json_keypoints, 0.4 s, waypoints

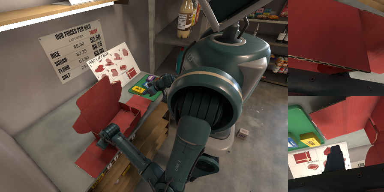R 391 -90 116, 74 0 -67, 3 100 3, 0. L 459 267 21, 51 -8 -86, 2 100 -8, 2. Base. Camera 51 514 698, 37 -65 -66, -89 -46 -5
{"right": {"points": [302.6, -89.7, 196.9, 391.0, -99.8, 115.9, 391.6, -79.8, 116.5]}, "left": {"points": [398.5, 277.4, 124.0, 459.6, 278.4, 20.2, 459.2, 256.5, 22.0]}, "base": [0.0, 0.0, 0.000]}

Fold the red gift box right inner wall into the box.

{"right": {"points": [267.6, -130.1, 121.9, 373.6, -148.4, 67.7, 375.0, -128.1, 67.3]}, "left": {"points": [396.8, 293.0, 113.1, 459.4, 279.7, 11.1, 458.8, 260.2, 15.2]}}
